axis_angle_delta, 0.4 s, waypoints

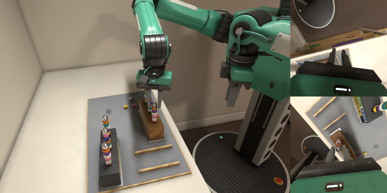R 588 -91 163, 1 0 -100, 73 -68 0, 26. L 454 104 240, 1 -1 -100, 71 71 0, 20. Camera 906 372 587, -42 -70 -57, -84 54 -3

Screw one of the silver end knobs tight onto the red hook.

right position: 0.0 0.0 0.0; rotation: -0.01 0.00 1.00 49.0
left position: 0.0 0.0 0.0; rotation: 0.82 -0.58 0.00 0.1
